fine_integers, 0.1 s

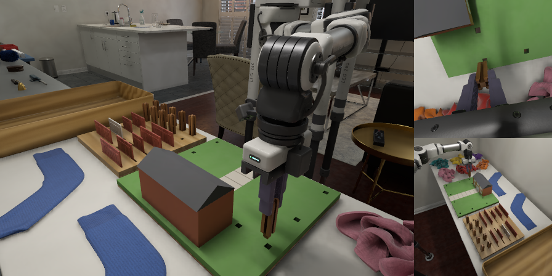R 815 330 121, 0 0 -100, -100 9 0, 17. Base. Camera 1141 483 406, -67 -60 -43, -67 74 0
81459,32995,12144,21192,-23166,-14,1708,0,0,0

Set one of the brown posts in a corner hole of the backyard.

81599,33134,11550,21218,-23194,-28,0,-2,-1,0
